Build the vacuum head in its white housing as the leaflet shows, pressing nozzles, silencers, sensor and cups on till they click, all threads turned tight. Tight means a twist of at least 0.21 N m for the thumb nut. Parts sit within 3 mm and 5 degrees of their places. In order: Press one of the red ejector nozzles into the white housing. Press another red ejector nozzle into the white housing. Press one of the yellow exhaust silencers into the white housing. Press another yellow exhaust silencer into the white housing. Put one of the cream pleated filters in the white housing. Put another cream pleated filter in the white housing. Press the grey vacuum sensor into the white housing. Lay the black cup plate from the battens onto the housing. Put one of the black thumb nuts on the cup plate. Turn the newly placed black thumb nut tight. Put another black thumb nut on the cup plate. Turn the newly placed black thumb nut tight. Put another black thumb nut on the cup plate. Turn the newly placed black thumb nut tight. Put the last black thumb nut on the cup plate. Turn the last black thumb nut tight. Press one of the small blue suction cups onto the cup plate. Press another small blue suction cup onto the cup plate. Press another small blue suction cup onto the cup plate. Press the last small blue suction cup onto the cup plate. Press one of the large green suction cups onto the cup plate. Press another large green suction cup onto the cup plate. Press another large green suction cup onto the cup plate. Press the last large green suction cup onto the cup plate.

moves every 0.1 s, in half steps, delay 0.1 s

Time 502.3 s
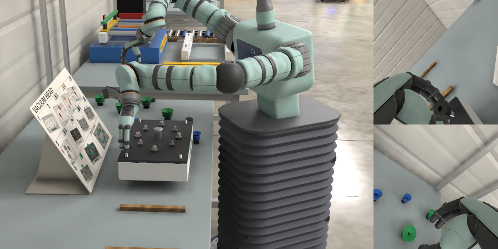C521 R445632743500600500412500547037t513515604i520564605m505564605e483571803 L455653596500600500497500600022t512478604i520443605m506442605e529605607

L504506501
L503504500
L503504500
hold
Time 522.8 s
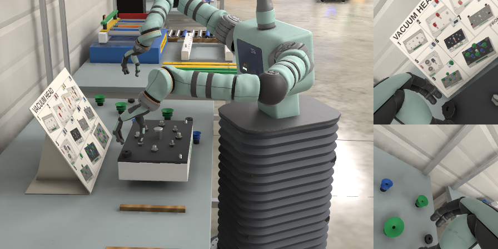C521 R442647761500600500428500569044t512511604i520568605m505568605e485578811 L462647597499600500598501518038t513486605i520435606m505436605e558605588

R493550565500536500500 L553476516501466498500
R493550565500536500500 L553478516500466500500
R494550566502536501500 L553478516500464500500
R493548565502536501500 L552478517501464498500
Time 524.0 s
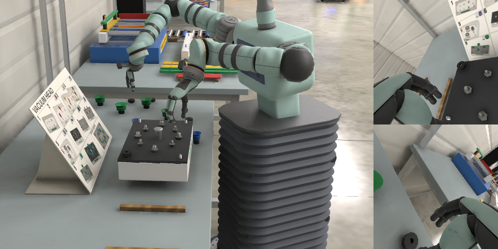C521 R438669788500600500471500596044t512511604i520568605m505568605e485587816 L495634608499600500556501583038t513486605i520435606m505436605e572588586

L530488508501480498500
L518492506501488498500
L510494503
L504496501
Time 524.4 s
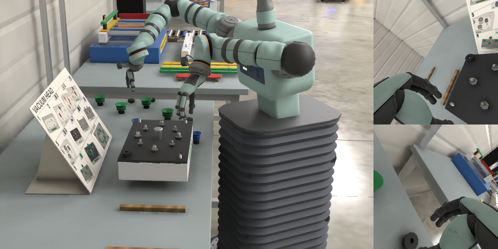C521 R438669788500600500471500596044t512511604i520568605m505568605e485587816 L499632609500600500547500588038t513486605i520435606m505436605e572586587

hold
hold
hold
R503510500
R501524498t500503500i500497500m500497500
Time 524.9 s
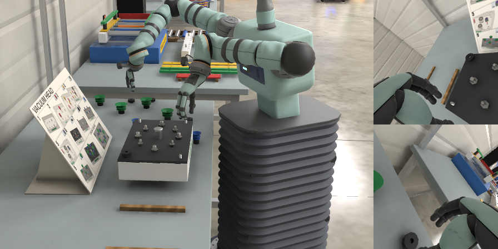C521 R438670788500600500471500596044t512511604i520568605m505568605e485588816 L499632609500600500547500588038t513486605i520435606m505436605e572586587

R500542497t500509500i500491500m500492500
R500554497t500502500i500499500m500499500
R500546500t500506500i499498500m500498500
R503530500t500502500i500497500m500496500
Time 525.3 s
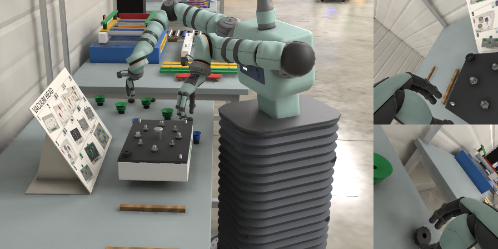C521 R438681788500600500471500596036t513516604i520564605m505564605e481593813 L499632609500600500547500588038t513486605i520435606m505436605e572586587

R504514501t500503500
Rt500503500i500496500m500495500
Rt500503500i500496500m500496500
Rt500503500i500496500m500495500
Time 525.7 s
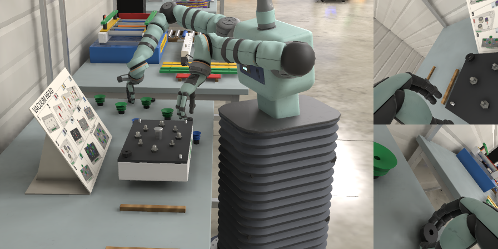C521 R438683788500600500471500596026t513519604i520559605m505558605e481594812 L499632609500600500547500588038t513486605i520435606m505436605e572586587

Rt500503500i500496500m500495500
Rt501500500i499500500m500499500
Rt500505499i499499500m500499499
Rt501509498i499497499m500498498
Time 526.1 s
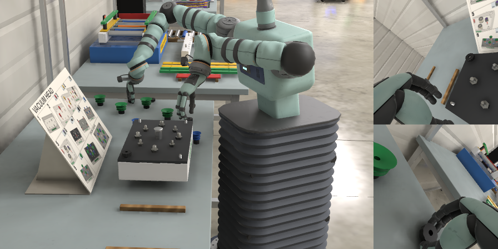C521 R438683788500600500471500596024t513520604i520557605m505556605e481594812 L499632609500600500547500588038t513486605i520435606m505436605e572586587

Rt501511498i500496499m500496498
Rt500509498i500495499
Rt500509498i500494499m500495499
Rt500509498
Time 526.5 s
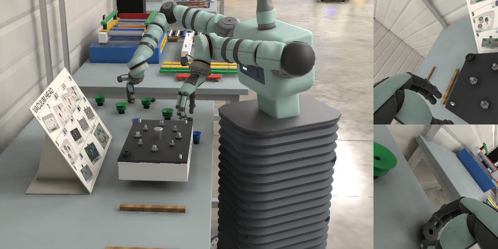C521 R438683788500600500471500596022t513522604i520557605m506555605e481594812 L499632609500600500547500588038t513486605i520435606m505436605e572586587

hold
hold
R500484500
R501470498
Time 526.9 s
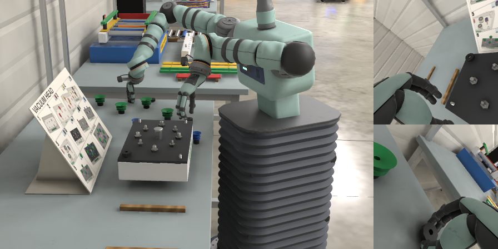C521 R438682788500600500471500596021t512522604i521557605m506555605e481593813 L499632609500600500547500588038t513486605i520435606m505436605e572586587

R505454494500496500500
R510444487500490500500
R518440466500482500500
R530444442501476498500e500470490
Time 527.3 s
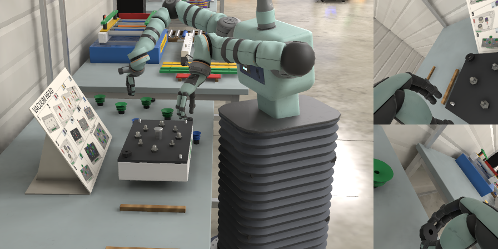C521 R440671784500600500464500593021t512522604i521557605m506555605e484588815 L499632609500600500547500588038t513486605i520435606m505436605e572586587

R537456422501472498500e488472476
R544466410500468500500
R546474404500466500500
R546478404498466499500t502510498
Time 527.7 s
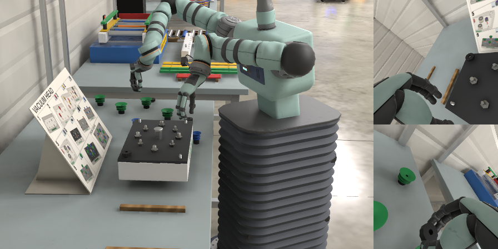C521 R449663765499600501443499582021t512522604i521557605m506555605e480583808 L499632609500600500547500588038t513486605i520435606m505436605e572586587

R548482405500466497500
R548482405498466499500
R547482403498466499500
R547482403500468500500
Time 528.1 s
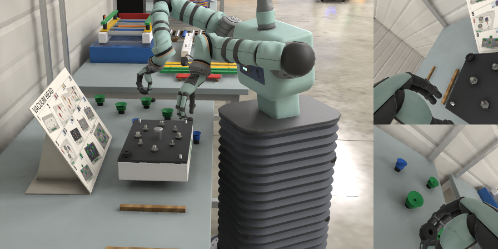C521 R459660744500600500424499565021t513522604i521557605m506555605e474581794 L499632609500600500547500588038t513486605i520435606m505436605e572586587

R549482404498468499500
R549480404498466499500
R546480404498466499500
R546482404498466499500
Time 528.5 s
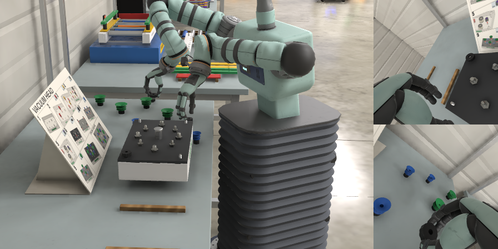C521 R469656723500600501410499544021t513522604i521557605m506555605e470578775 L499632609500600500547500588038t513486605i520435606m505436605e572586587

R548482405498466499500
R548480405498466499500
R546480404498466499500
R546482404498466499500e511504423
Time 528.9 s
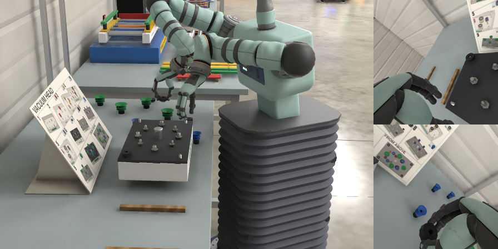C521 R479652702500600501402500519021t513522604i521557605m506555605e472575756 L499632609500600500547500588038t513486605i520435606m505436605e572586587

R548482405498466499500
R548482405498466499500
R546480404497466500500
R545480406497466500500
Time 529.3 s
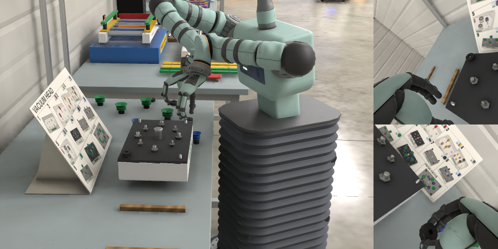C521 R489649681500600501400500494021t513522604i521557605m506555605e477575739 L499632609500600500547500588038t513486605i520435606m505436605e572585587

R541482413498468499500
R537484425497472498500
R529488446496480499500e512510471
R517492468497488500500e505510484
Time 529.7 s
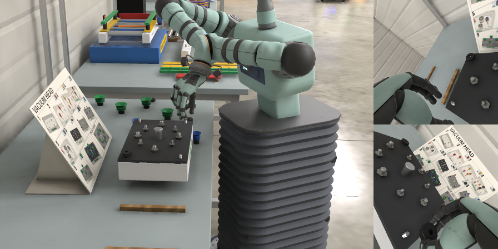C521 R498646664500600501403500474021t513522604i521557605m506555605e482575729 L499632609500600500547500588038t513486605i520435606m505436605e572585587

R507494485498494499500e503510490
hold
hold
hold
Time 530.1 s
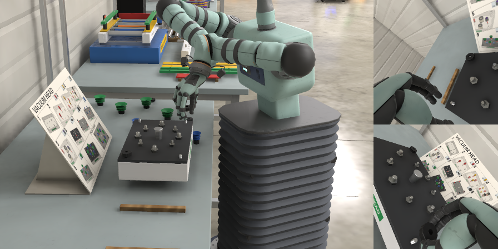C521 R498646662500600501404500471021t513522604i521557605m506555605e482576728 L499632609500600500547500588038t513486605i520435606m505436605e572586587

R502502504
R502510504
R500522507
R498530509
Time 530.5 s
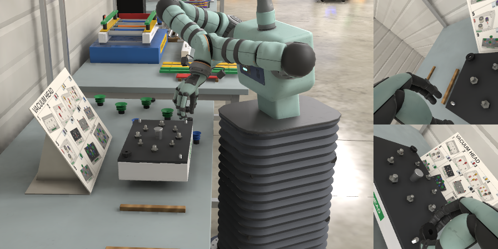C521 R498649663500600501404500471021t513522604i521557605m506555605e482577727 L500632609500600500547500588038t513486605i520435606m505436605e572586587

R498526506
R499518504
R502512504
R503506502
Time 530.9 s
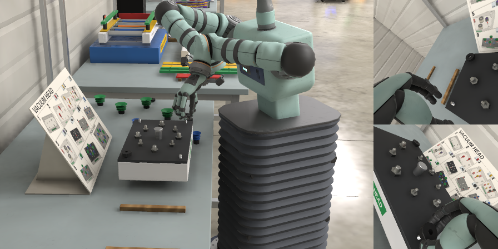C521 R498654663500600500404500471021t513522604i521557605m506555605e481580726 L499632609500600500547500588038t513486605i520435606m505436605e572586587

R502504501
R500504503
R500504503
hold
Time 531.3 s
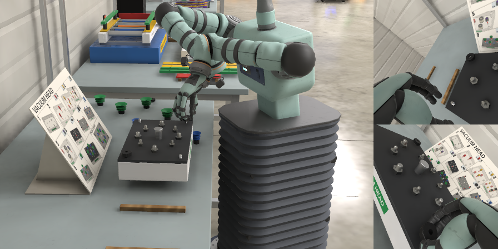C521 R498655663500600500404500471021t513522604i521557605m506555605e481581726 L499632609500600500547500588038t513486605i520435606m505436605e572586587

hold
hold
R503498500
R504500498499506502500
R504500498499536502500
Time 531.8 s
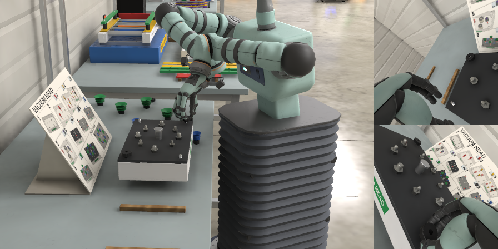C521 R498656663500600500404500472021t512522604i521557605m506555605e482582725 L499632609500600500547500588038t513486605i520435606m505436605e572586587

R504498498500568500500
R504498498500584500500e534516453
R503498500500586500500
R502498501499586502500
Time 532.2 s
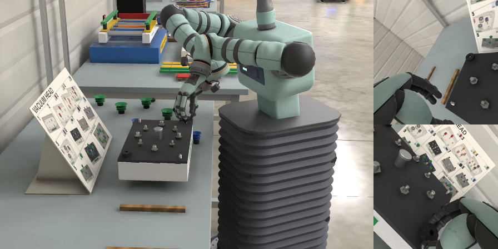C521 R498656663500600500402500522021t511522604i521557605m506556605e489584716 L499632609500600500547500588038t513486605i520435606m505436605e572585587

R502498501499586502500
R502498501500588500500e520534470
R502498501500582500500t503507499i499495499m500496499
R502498501500550500500t501502500i500498500m500499500
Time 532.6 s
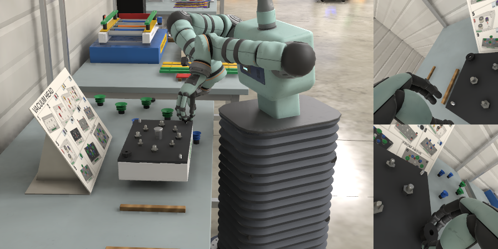C521 R498656663500600500436500576021t511522604i521557605m506556605e493589710 L500632609500600500547500588038t513486605i520435606m505436605e572586587

Rt500499500i500501500m500501500
Rt500499500i500501500m500501500
Rt500498500i500502500m500502500
Rt500498500i500503500m500502500
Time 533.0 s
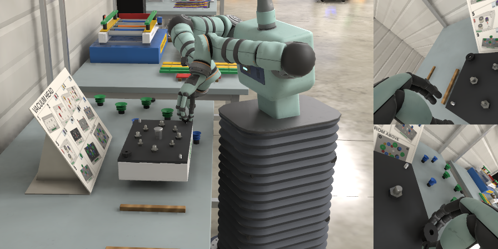C521 R498656662500600500447500585026t510520604i521559606m506558606e494590710 L499632609500600500547500588038t513486605i520435606m505436605e572586587

Rt501494500i500506500m500507500
Rt501492500i499508500m500509500
Rt502494500i499506500m500507500
hold
hold
